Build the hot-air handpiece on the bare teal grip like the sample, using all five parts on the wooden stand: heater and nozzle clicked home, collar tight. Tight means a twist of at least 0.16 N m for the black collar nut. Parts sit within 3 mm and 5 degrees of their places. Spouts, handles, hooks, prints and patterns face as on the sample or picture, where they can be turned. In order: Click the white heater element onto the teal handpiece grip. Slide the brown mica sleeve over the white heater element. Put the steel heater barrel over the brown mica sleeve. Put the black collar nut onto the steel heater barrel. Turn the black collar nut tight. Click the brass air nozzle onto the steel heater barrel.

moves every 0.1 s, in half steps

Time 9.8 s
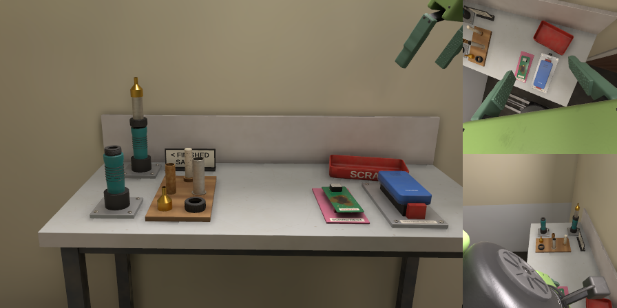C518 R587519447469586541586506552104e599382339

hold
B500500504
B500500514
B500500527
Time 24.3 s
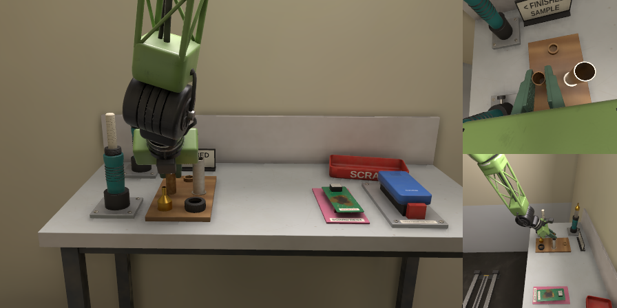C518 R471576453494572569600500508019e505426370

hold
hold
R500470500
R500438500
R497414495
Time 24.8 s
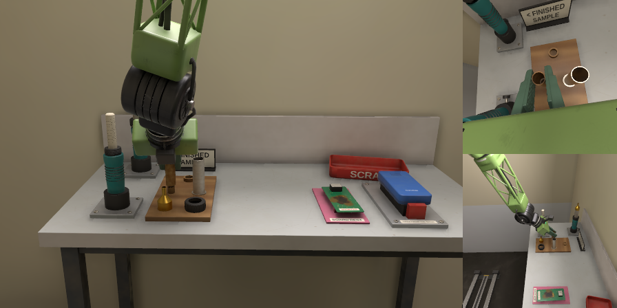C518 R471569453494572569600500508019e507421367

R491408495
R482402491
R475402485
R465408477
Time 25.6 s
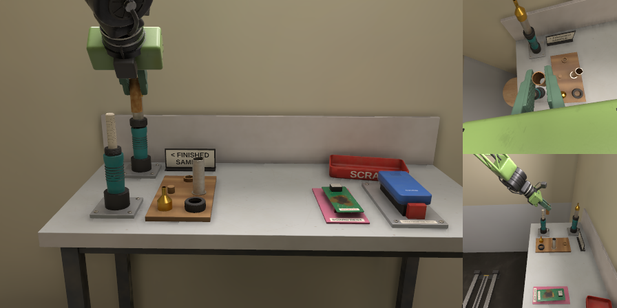C518 R456531444494572569600500508019e514401342

R449470467
R464494480
R480508490
R492512497
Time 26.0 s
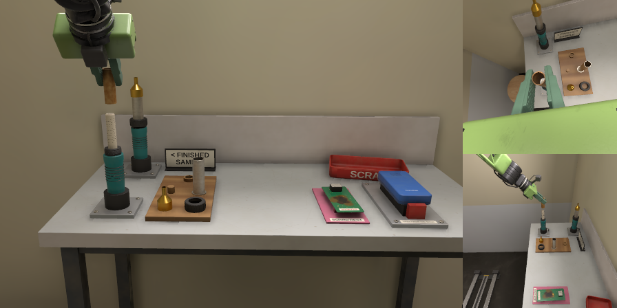C518 R448528439494572569600500508019e510401338

hold
hold
hold
R499512498
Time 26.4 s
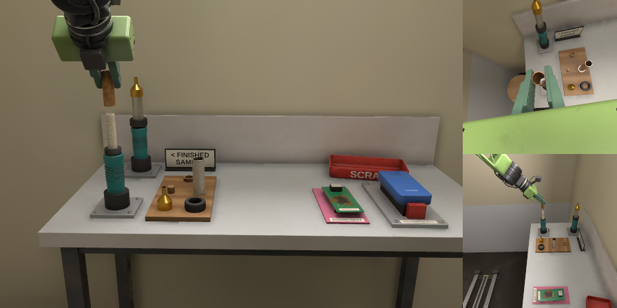C518 R447529439494572569600500508019e510401338

R499522498
R498524501
R500518500
R500510500
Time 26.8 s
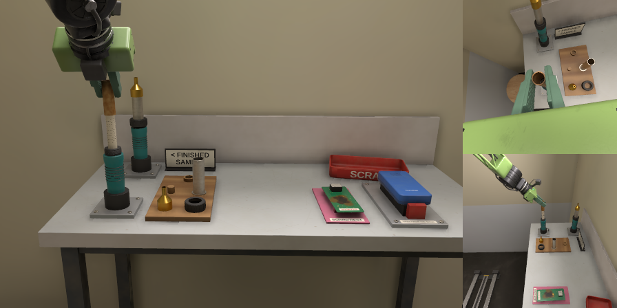C518 R447533439494572569600500508019e508403340

hold
hold
R500520500
R500544500
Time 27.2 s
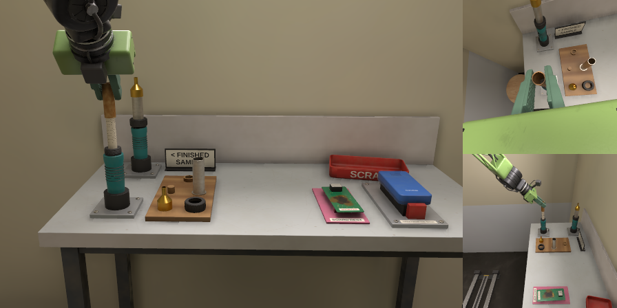C518 R447535439494572569600500508019e507404341

R498554501
R500550500
R502542499
R500530500
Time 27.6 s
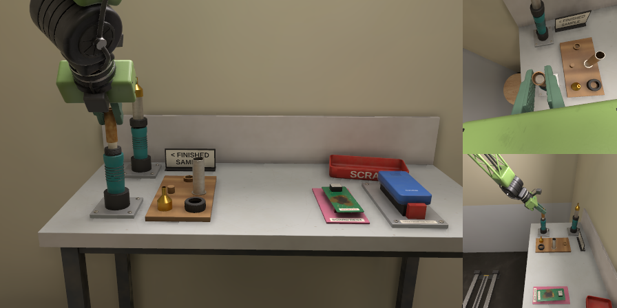C518 R447546439494572569600500508019e502409345

R500516500
R500508500500500500521
hold
hold
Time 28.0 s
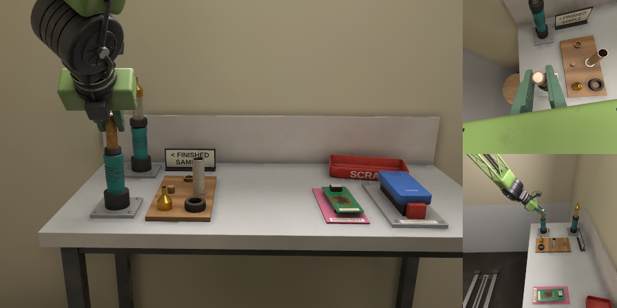C518 R447549439494572569600500508027e501411346

hold
hold
hold
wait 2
R500472500500500500503
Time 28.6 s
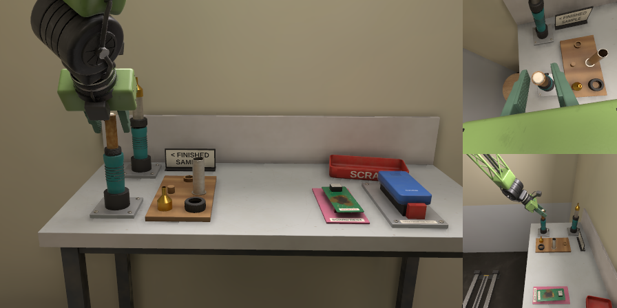C518 R447548439494572569600500508040e501411346

R500446500
R502436499
R504448503
R521472507
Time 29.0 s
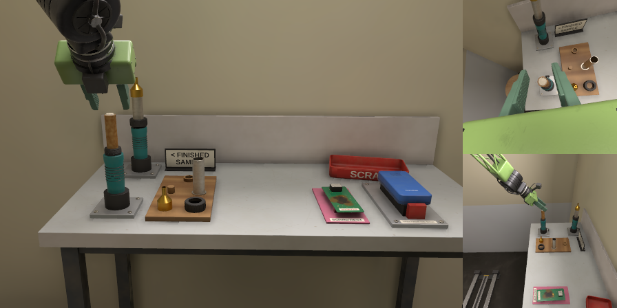C518 R447538439494572570600500508043e507405341

R543496515
R563524525
R577538531
R581550534
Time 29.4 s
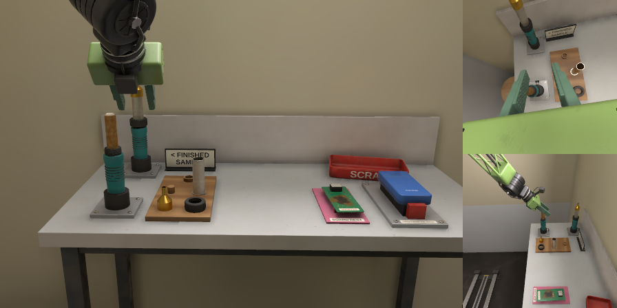C518 R460540444494572569600500508043e512404346

R580554532
R578556529502500499500
R576558528
R563558525
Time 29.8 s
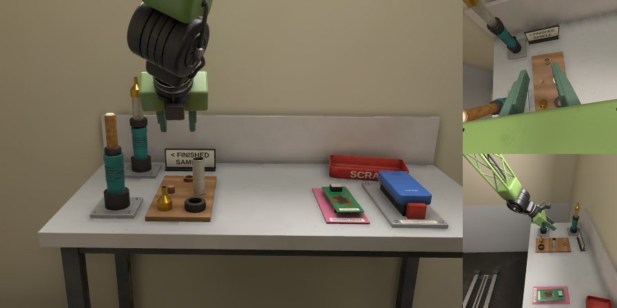C518 R476551450494571570600500509043e517408357

R550554520
R528544511
R511534504
R502518499
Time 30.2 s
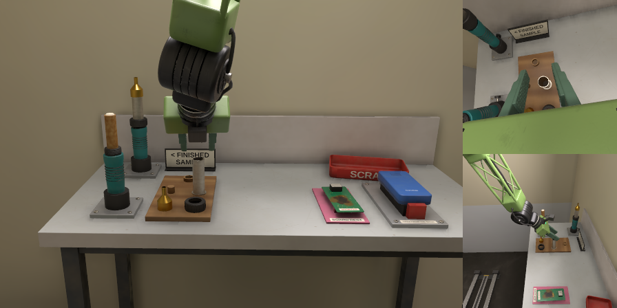C518 R484562453494571570600500508043e518414365

R500506500
hold
R500500500
R500504500
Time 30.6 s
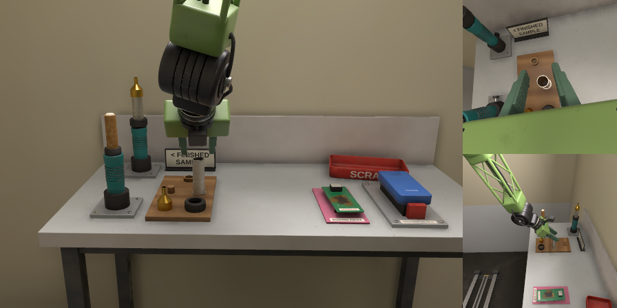C518 R485563453494571570600500508043e517414365

R500522500
R500544500
R501550502
R500542500
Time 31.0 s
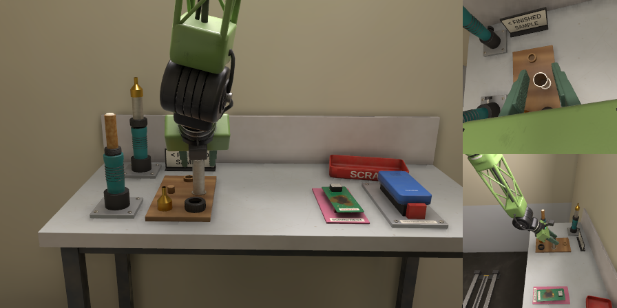C518 R485571453494571570600500508043e515420370

R500522500
hold
hold
R500500500501500502474
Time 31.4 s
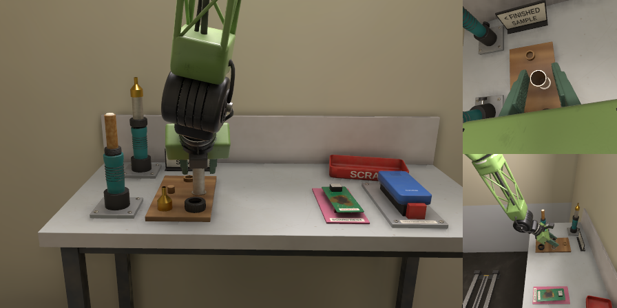C518 R485573453494571570600500508043e513422371

hold
hold
hold
hold
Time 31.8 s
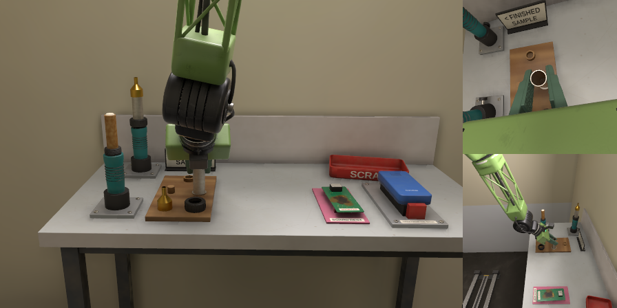C518 R485573453494571570600500508023e513422372

hold
hold
hold
R500472500
R497442499
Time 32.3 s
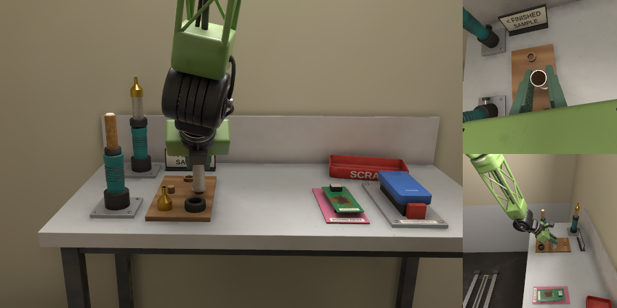C518 R485569453494571570600500508022e514420370

R485422492
R467418487
R454416482
R447418479
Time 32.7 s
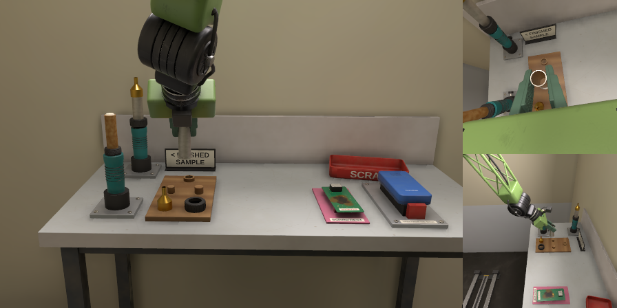C518 R477551450494571570600500508022e517409358

R444424480
R442426477
R439428476
R435430476
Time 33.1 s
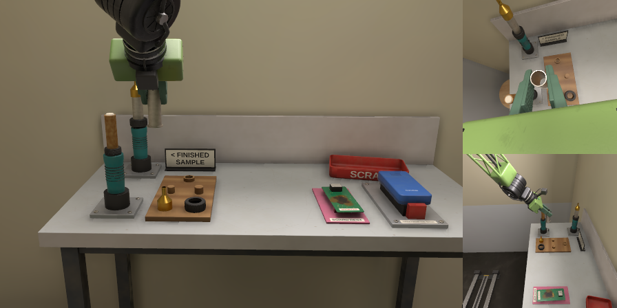C518 R464535445494571570600500508022e516402346

R432436475
R434442474
R442458477
R452478483
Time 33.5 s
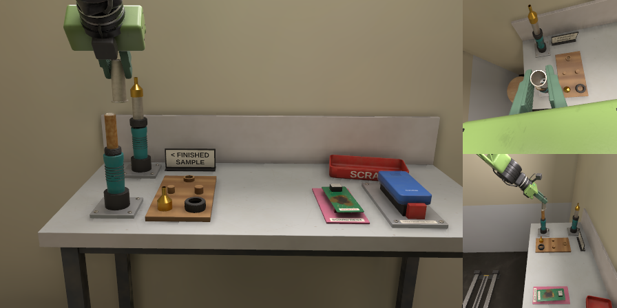C518 R450524440494571570600500508022e514399337

R469502491
R486516494
R495514498
hold
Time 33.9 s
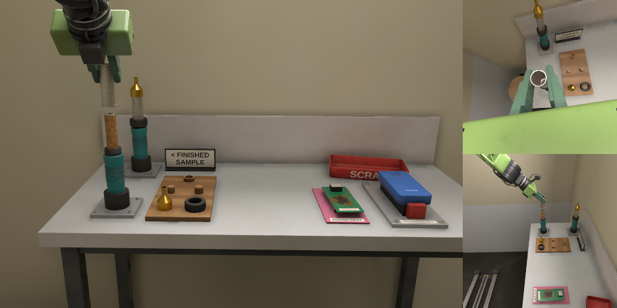C518 R447526439494571570600500508022e511400337

hold
hold
R503514501
R503524501
R501524502
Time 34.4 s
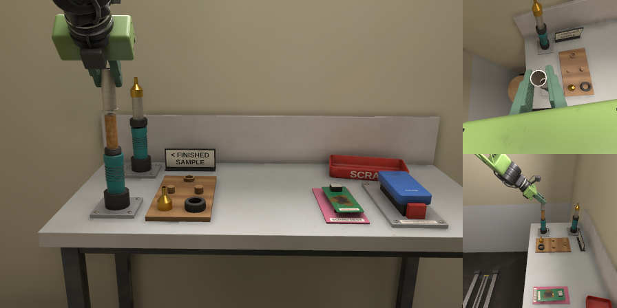C518 R447529439494571570600500508022e510401338

R500516500
hold
hold
R499500498
